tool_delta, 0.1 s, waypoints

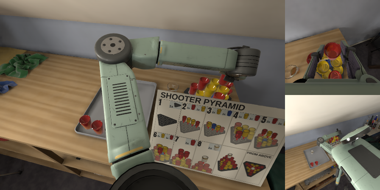R 390 379 475, 42 65 63, 83 0 -56, 46. Base. Head 12 48. Camera 584, 0 74 67, 100 0 0

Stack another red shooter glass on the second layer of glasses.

R496504514500501499494 B500500500 E497497
